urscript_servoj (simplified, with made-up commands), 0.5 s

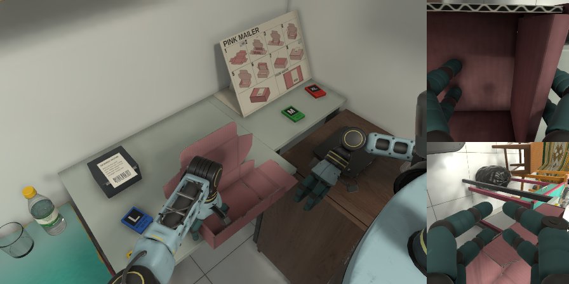R joints -48 55 23 128 101 -67 -78, 284 -227 894, 8 74 -67, 7 67 74, 10, tips 19 -13 131, 19 13 131, -19 13 131, -19 -13 131. L joints 68 13 -86 83 68 -88 -27, 452 3 868, 0 3 -100, 12 99 3, 80, tips 19 49 131, 19 -47 131, -19 -53 131, -19 49 131. Torso joints 729. Base. Camera 135 288 1639, 49 -49 -72, -72 -70 -1
right: servoj([-0.8353, 0.9554, 0.4036, 2.2334, 1.7543, -1.1608, -1.3644])
right: rq_move(232)
right: set_thumb([0.019, -0.013, 0.131])
right: set_index([0.019, 0.013, 0.131])
right: set_middle([-0.019, 0.013, 0.131])
right: set_ring([-0.019, -0.013, 0.131])
left: servoj([1.1880, 0.2337, -1.5002, 1.4564, 1.1936, -1.5331, -0.4676])
left: rq_move(72)
left: set_thumb([0.019, 0.049, 0.131])
left: set_index([0.019, -0.047, 0.131])
left: set_middle([-0.019, -0.053, 0.131])
left: set_ring([-0.019, 0.049, 0.131])
set_torso([0.729])
set_base([0.000, 0.000, 0.0000])

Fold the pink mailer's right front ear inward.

right: servoj([-0.3100, 1.0577, -0.0277, 2.0061, 1.7696, -1.1266, -1.2827])
right: set_ring([-0.019, -0.013, 0.132])
left: servoj([1.1773, 0.2008, -1.5311, 1.4153, 1.1657, -1.5310, -0.4603])
left: rq_move(52)
left: set_index([0.019, -0.056, 0.131])
left: set_middle([-0.019, -0.049, 0.131])
set_torso([0.728])
set_base([0.000, 0.000, 0.0004])
